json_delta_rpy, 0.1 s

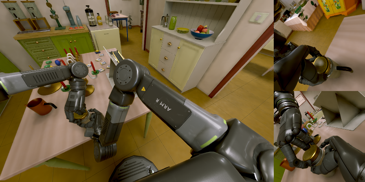R 389 170 90, 54 80 -24, 83 -56 0, 44, tips 15 6 125, 15 85 125, 6 45 63, -10 43 56, -22 42 50. L 396 185 119, -2 0 -100, 91 -40 -2, 57, tips 16 -10 124, 24 -83 125, 5 -83 125, -10 -43 56, -22 -41 51. Base. Camera 82 -22 542, 66 -20 -72, -29 -96 1

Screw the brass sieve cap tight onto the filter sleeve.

{"right": {"position": {"x": 0.1, "y": 0.3, "z": -0.1}, "grip": 0.30}, "left": {"position": {"x": -0.1, "y": 0.2, "z": 1.4}, "grip": 0.44, "thumb": {"thumb_x": -1.3, "thumb_y": 14.6, "thumb_z": 4.0}, "index": {"index_x": 0.9, "index_y": -6.9, "index_z": 1.0}, "middle": {"middle_x": -0.2, "middle_y": -6.8, "middle_z": 2.0}}}
